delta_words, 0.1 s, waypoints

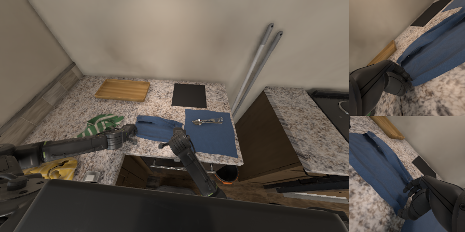R 12 597 274, 0 100 3, 2 -3 100, 39, tips 10 13 104, 22 65 105, 3 65 105, -11 65 103, -23 66 92. L -232 617 311, 1 100 8, -5 8 -100, 0, tips 14 -39 101, 19 -48 105, 4 -46 105, -10 -42 102, -23 -44 92. Base. Head 6 54. Camera 1542, 0 81 58, 100 0 0

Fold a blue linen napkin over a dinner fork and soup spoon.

R left 4 down 4 tipnear 1 cw 2 close 1t502500500i498500500m500500500r500500500l500500500 L down 1t503476485i497520491m500508496r500499500l500500500 B500500500 E499500
